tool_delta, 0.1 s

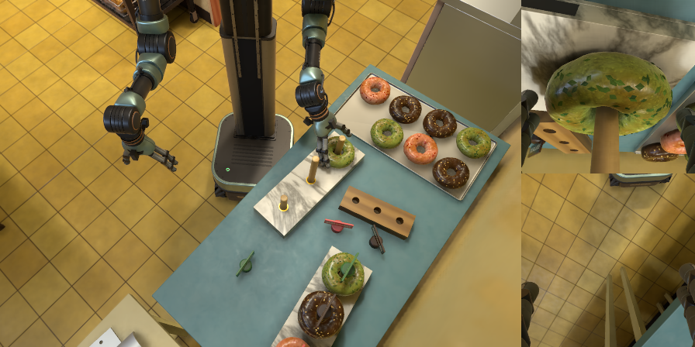R -367 1006 529, 0 100 0, 99 0 -10, 126, tips 0 -75 146, 12 74 147, -12 74 147. L 227 1115 634, 44 83 -33, 61 -1 79, 126, tips 0 74 146, 12 -73 147, -12 -73 146. Base. Camera 1190, -3 90 44, 100 3 0

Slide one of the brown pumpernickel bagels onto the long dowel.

R500500500 L489505463499500498499t500501500i500499500m500499500 B500500500
